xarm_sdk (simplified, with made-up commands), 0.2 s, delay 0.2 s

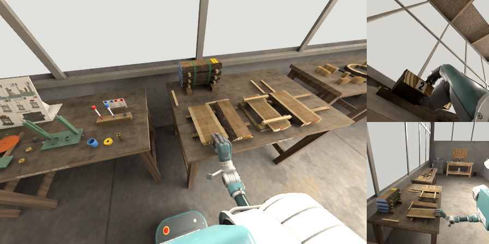R 442 -285 69, 98 -3 -17, 17 0 98, 23, tips 17 17 124, 22 55 123, 6 55 121, -10 40 65, -21 39 59. Base. Head -15 50. Camera 125 -24 649, 62 -16 -77, -26 -97 0
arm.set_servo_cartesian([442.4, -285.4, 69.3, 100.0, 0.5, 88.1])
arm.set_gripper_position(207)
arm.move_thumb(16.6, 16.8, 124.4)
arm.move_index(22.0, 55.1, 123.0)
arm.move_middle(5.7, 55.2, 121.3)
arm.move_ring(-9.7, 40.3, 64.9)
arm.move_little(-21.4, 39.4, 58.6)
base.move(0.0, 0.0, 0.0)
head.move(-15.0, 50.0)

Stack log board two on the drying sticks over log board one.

arm.set_servo_cartesian([469.0, -286.4, 143.4, 114.0, 0.3, 87.6])
arm.set_gripper_position(59)
arm.move_thumb(19.7, 58.7, 111.4)
arm.move_index(20.2, 37.1, 115.8)
arm.move_middle(4.8, 38.0, 112.6)
arm.move_ring(-9.7, 40.3, 60.7)
arm.move_little(-20.2, 40.4, 54.7)
base.move(0.0, -0.1, 0.0)
